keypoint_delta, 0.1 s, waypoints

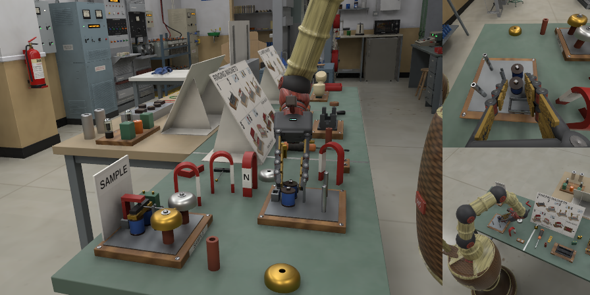R 142 345 809, -16 65 -75, -98 0 21, 37. Base. Camera 400, -1 31 95, 100 5 0

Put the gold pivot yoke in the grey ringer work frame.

R501493500536498491460498509 B500500500
